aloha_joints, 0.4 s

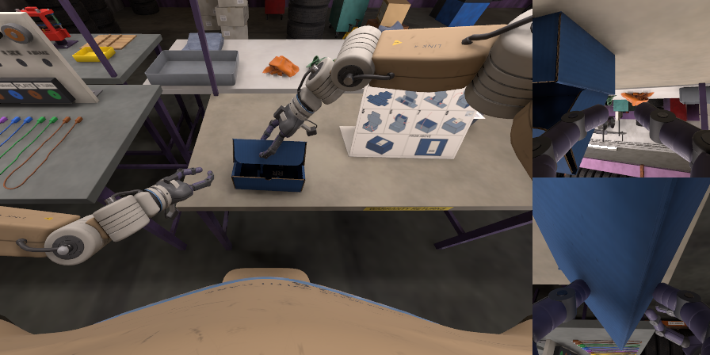R joints 104 11 -113 75 -37 27 -9, 479 9 166, 3 57 -82, -100 5 0, 49, tips 0 -33 146, 0 33 146. L joints 66 57 -122 135 44 -50 -37, 416 192 116, 81 -36 -47, 38 92 -4, 20, tips 0 19 146, 0 -18 147. Torso joints 492. Base. Head 0 55. Camera 94 2 550, 57 0 -82, 0 -100 0
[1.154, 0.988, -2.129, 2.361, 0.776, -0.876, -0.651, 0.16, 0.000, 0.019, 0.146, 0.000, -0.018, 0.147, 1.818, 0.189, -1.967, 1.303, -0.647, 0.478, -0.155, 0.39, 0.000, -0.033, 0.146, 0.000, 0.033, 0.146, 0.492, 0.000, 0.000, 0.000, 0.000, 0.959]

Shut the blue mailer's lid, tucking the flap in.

[1.151, 0.986, -2.126, 2.365, 0.783, -0.881, -0.660, 0.17, 0.000, 0.019, 0.145, 0.000, -0.018, 0.147, 1.815, 0.207, -1.963, 1.357, -0.637, 0.417, -0.152, 0.27, 0.000, -0.027, 0.145, 0.000, 0.026, 0.145, 0.492, 0.000, 0.000, 0.000, 0.000, 0.958]
